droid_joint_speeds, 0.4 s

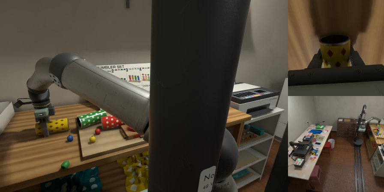R joints -40 66 -24 50 24 68 112, 647 356 15, 0 0 -100, 100 -4 0, 57. Torso joints 468. Base. Camera -148 221 419, 86 -40 -33, -42 -91 1

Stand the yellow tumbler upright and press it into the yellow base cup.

[0.00, -0.03, 0.00, 0.00, -0.01, 0.03, 0.00, 0.57, 0.000, 0.000, 0.000, 0.000]
